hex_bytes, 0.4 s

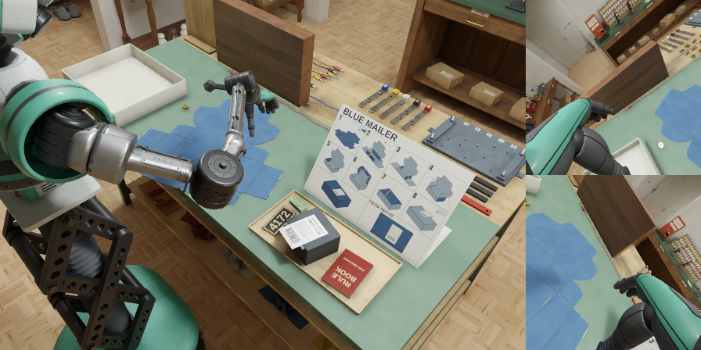R -14 805 1036, 13 99 -4, 32 0 95, 96, tips 15 -12 123, 21 106 124, 4 106 125, -13 107 122, -28 104 102. L -355 552 1358, 0 100 0, -72 0 -70, 96, tips 15 12 123, 21 -106 124, 4 -106 125, -12 -107 122, -28 -104 102. Base. Camera 1847, 0 71 71, 100 0 0

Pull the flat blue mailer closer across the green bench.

86275884292A943742000800800800800800800800800800800800800800800800800800800800800800000800800800800800800800800800800800800800800800800800800
